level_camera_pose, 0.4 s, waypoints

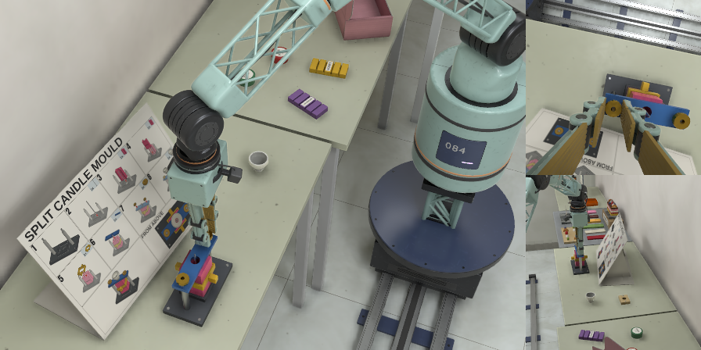R -125 1268 929, 0 100 0, -31 0 -95, 27. Base. Camera 1419, 0 76 65, 100 0 0
R469817482500600500469500405027 B500500500

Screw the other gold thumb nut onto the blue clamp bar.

R469817482500600500417500444016
